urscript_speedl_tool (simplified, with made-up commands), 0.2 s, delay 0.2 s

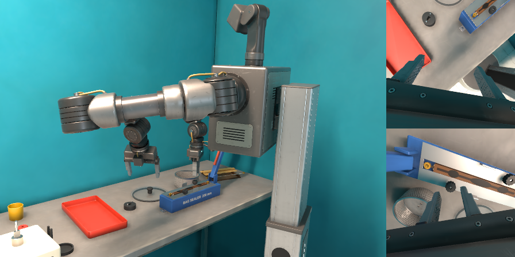R 33 529 1562, 0 100 0, -25 0 -97, 38. L -171 426 1224, 5 90 43, 99 0 -13, 97. Base. Camera 656, 1 20 98, 100 -4 0

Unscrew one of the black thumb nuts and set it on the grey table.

right: speedl(in_tool([0.000, -0.003, 0.065, 0.00, 0.00, 0.00]), a=5)
right: rq_move(166)
left: speedl(in_tool([0.000, 0.000, 0.000, 0.00, 0.00, 0.00]), a=5)
left: rq_move(30)
set_base([0.000, 0.000, 0.00])
